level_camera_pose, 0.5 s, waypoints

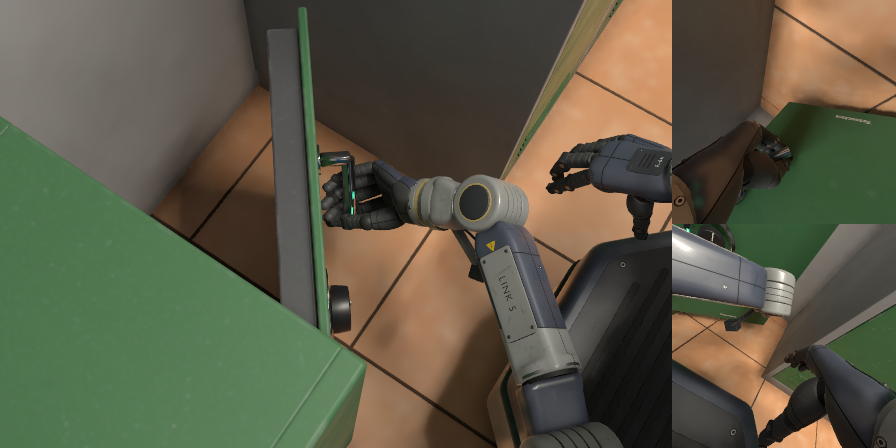R 325 890 370, 0 100 0, -83 0 56, 96, tips 15 -12 123, 21 106 124, 4 106 125, -13 107 122, -28 104 102. L 1 980 387, -92 33 -20, -5 -61 -79, 0, tips 17 -53 119, 22 -60 127, 5 -46 123, -12 -48 122, -31 -57 110. Camera 1187, 0 93 36, 100 0 0
R581722343500600500417500556096t500500500i500500500m500500500r500500500l500500500 L500745347408533480495439421000t500500500i500500500m500500500r500500500l500500500

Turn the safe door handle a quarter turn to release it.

L500737341405521478493416447000t502480488i498528489m499504498r501505498l503505499
